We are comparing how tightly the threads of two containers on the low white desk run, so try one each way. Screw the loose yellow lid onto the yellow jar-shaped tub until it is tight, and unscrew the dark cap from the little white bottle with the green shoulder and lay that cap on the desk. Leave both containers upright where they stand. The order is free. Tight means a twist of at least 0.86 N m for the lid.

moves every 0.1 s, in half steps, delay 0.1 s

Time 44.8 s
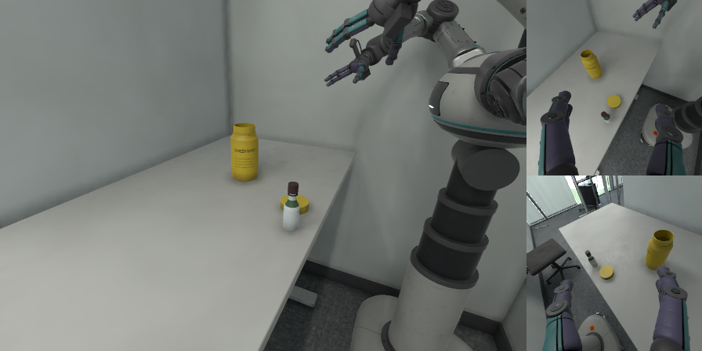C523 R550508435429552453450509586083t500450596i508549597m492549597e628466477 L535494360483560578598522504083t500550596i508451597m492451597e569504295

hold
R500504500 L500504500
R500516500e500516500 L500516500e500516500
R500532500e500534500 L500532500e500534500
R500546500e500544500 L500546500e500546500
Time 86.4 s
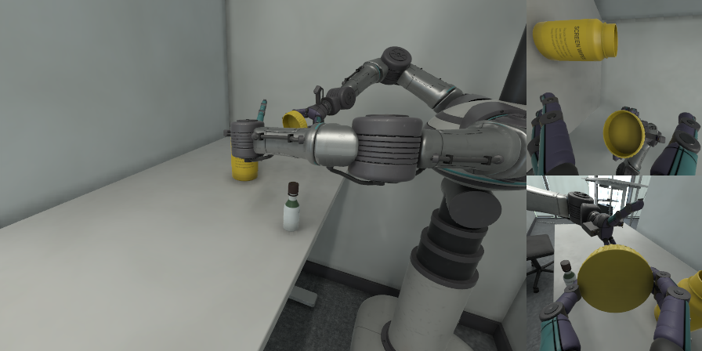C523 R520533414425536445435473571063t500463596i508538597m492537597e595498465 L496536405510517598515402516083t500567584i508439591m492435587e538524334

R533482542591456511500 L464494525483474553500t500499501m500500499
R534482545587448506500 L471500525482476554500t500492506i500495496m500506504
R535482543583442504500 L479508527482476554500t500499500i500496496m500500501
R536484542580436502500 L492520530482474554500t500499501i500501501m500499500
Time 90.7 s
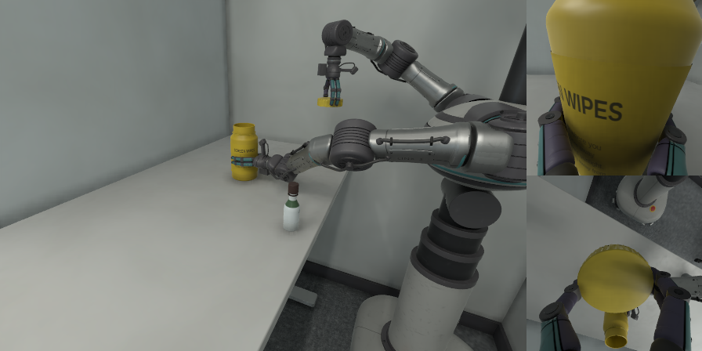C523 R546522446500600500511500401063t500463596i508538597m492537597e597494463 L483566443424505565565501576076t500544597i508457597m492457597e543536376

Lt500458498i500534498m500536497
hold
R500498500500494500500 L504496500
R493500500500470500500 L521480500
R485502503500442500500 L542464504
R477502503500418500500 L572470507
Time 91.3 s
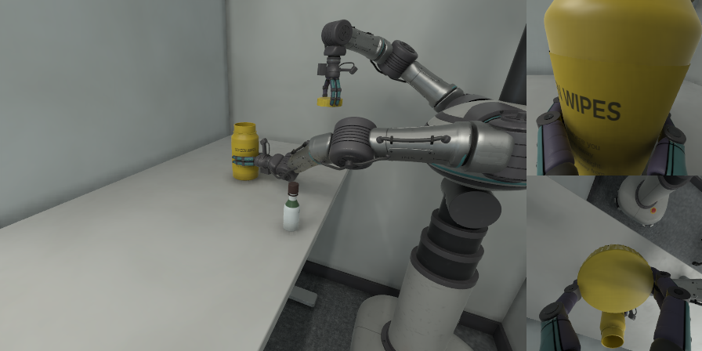C523 R545522446500600500520500402063t500463596i508538597m492537597e597494462 L485564444424505565565501576075t500544597i508457597m492457597e542533375

R475502504502404501500 L596486510500498500500
R472502504502398501500 L608498510
R474502505500400500500 L611500512
R476508505500410500500 L609500512
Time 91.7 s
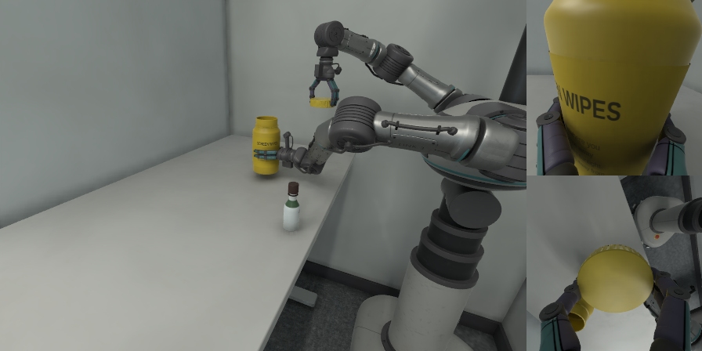C523 R540523447500600500576500435063t500463596i508538597m492537597e592497458 L503561445423505564564500577075t500544597i508457597m492457597e542524374

R480516502500424500500 L605500510500498500500
R487530502500450500500 L594500509
R495538501499476502500 L581500508
R497528501499492502500 L565500508
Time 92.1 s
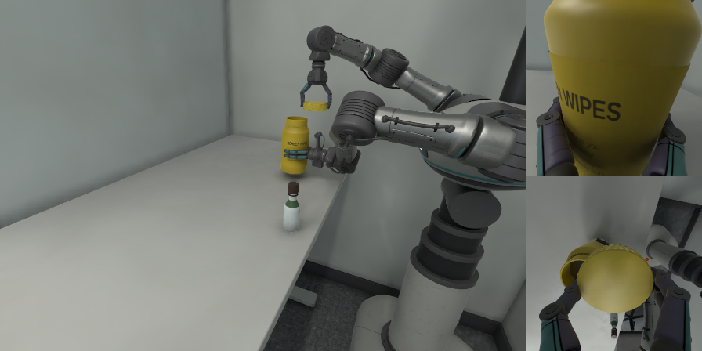C523 R536526448500600500599500483063t500463596i508538597m492537597e588500456 L525561447423505563563501577075t500544597i508457597m492457597e545523380

R500510500 L547500507
L526498503503500499500
L509498501
L503500499500500500500
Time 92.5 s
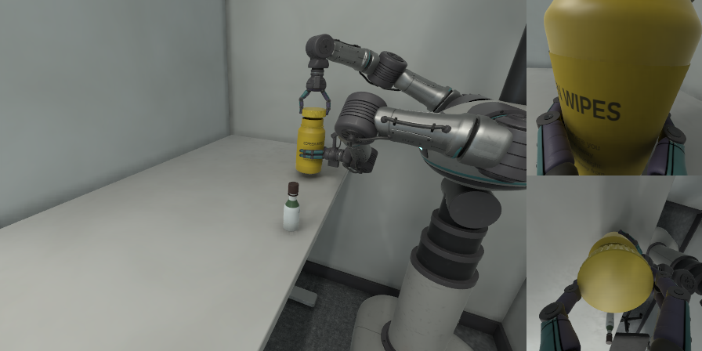C523 R536530448500600500599500487063t500463596i508538597m492537597e589501458 L536561448423505563563500578075t500544597i508457597m492457597e547524384

L500500500
R501500498 Lt500460499i500535498m500537497
R499504497
R500508496
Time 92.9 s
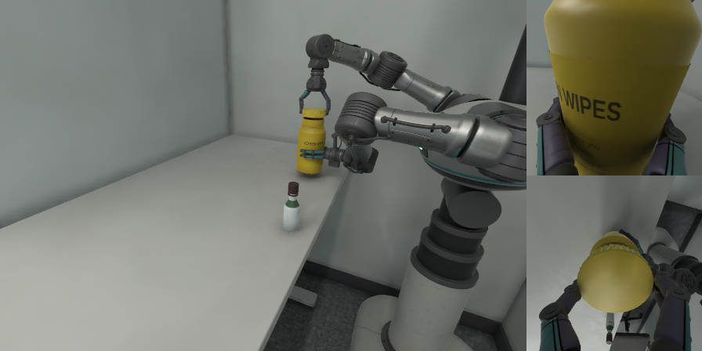C523 R536530448500600500599500487063t500463596i508538597m492537597e589501458 L536561448423505563563500578075t500544597i508457597m492457597e547524384

R500510496
R501510498
R500510500
R500512500
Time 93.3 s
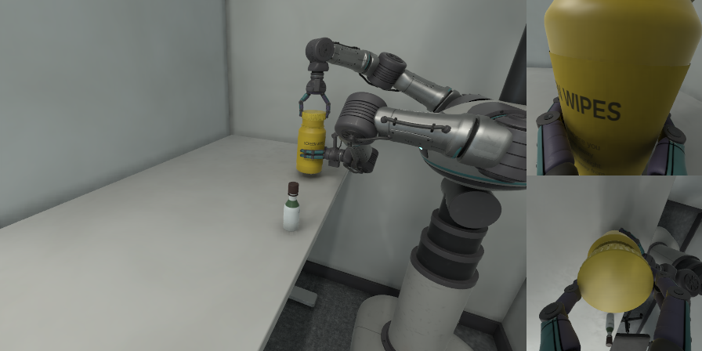C523 R535532448500600500599500486063t500463596i508538597m492537597e589502459 L536561448423505563563500578075t500544597i508457597m492457597e547524384

R501512498
R501514498501498498500m500467494
R500496500500500500500 L500498500
hold
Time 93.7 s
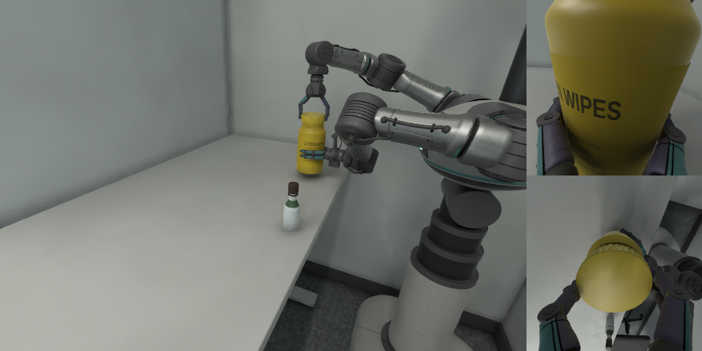C523 R535534448499600500599501487063t500462596i508537597m492536597e589502459 L536561448423505563563500578075t500544597i508457597m492457597e548524384

R503494499500500500500
hold
R500498500
hold
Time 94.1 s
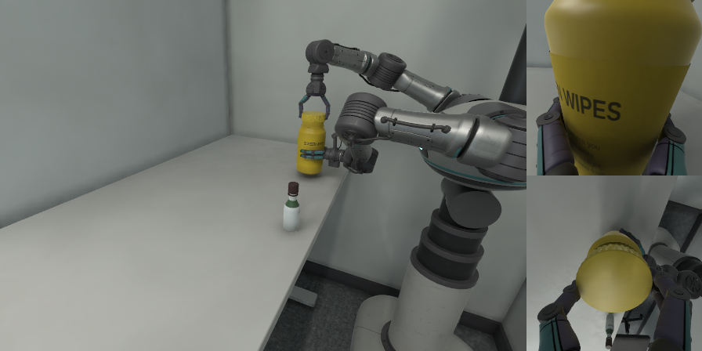C523 R536533448499600500599501487063t500462596i508537597m492536597e589502459 L536561448423505563563500578075t500544597i508457597m492457597e547524384

R500492500
R501482498
R501480498
hold
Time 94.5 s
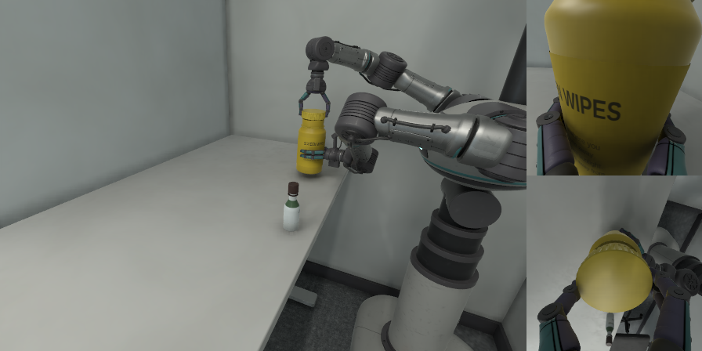C523 R535531447499600500599501487063t500462596i508537597m492536597e589501458 L536561448423505563563500578075t500544597i508457597m492457597e548524384

hold
hold
R502502501
R502506501
R502510501
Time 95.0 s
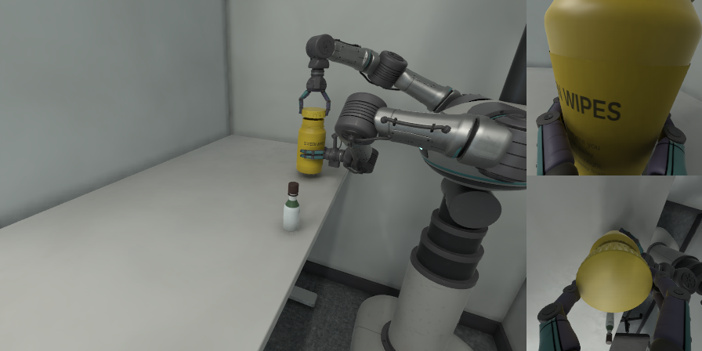C523 R536530448499600500599501487063t500462596i508537597m492536597e589501458 L536561448423505563563500578075t500544597i508457597m492457597e548524384

R503510499
R502510501
R500512500
R500512500
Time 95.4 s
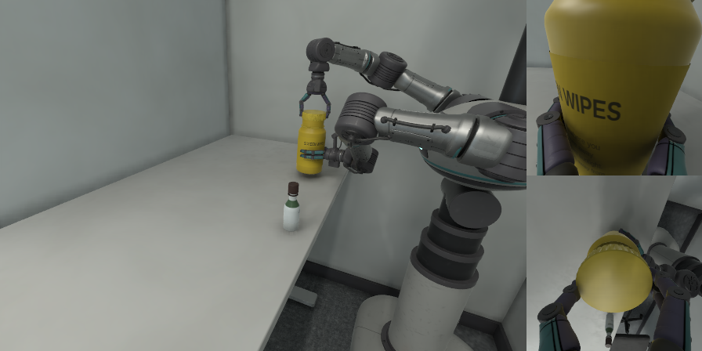C523 R536533448499600500599501487063t500462596i508537597m492536597e589501459 L536561448423505563563500578075t500544597i508457597m492457597e548524384

R500498500
hold
L500498500
hold
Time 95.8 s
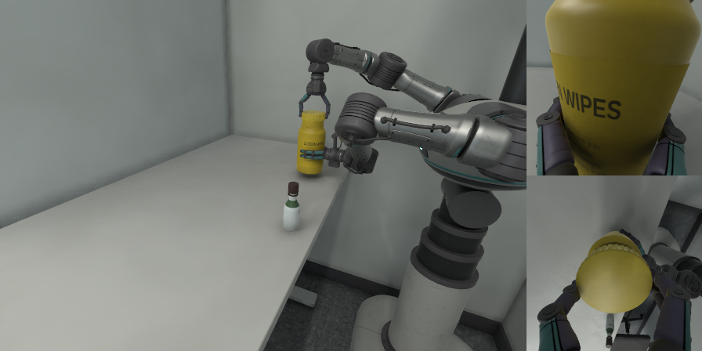C523 R536533448499600500599501487063t500462596i508537597m492536597e589502459 L536561448423505563563500578075t500544597i508457597m492457597e548524384

R501500498 Lt500461499m500538497
hold
hold
R502492501
R502484501
